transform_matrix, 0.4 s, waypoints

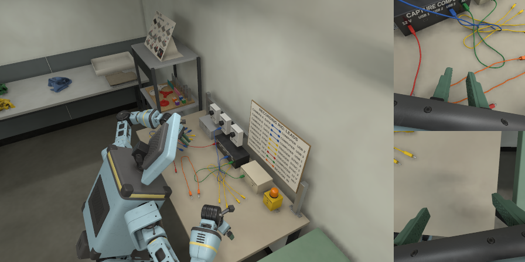R 385 -372 148, 33 9 -94, 26 -97 0, 110. L 499 268 156, 46 -45 -77, -70 -71 0, 26. Base. Camera 12 -962 1310, 32 71 -63, 89 -44 -4
right matrix: 0.908 0.256 0.331 0.385 0.240 -0.967 0.088 -0.372 0.343 -0.001 -0.939 0.148; gripper: 0.110
left matrix: 0.547 -0.702 0.455 0.499 -0.540 -0.712 -0.449 0.268 0.640 0.000 -0.769 0.156; gripper: 0.026
base: 0.000 0.000 0.000

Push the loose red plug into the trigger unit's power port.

right matrix: 0.908 0.256 0.331 0.385 0.240 -0.967 0.088 -0.372 0.343 0.000 -0.939 0.148
left matrix: 0.259 -0.943 0.207 0.458 -0.724 -0.332 -0.605 0.255 0.639 0.007 -0.769 0.126
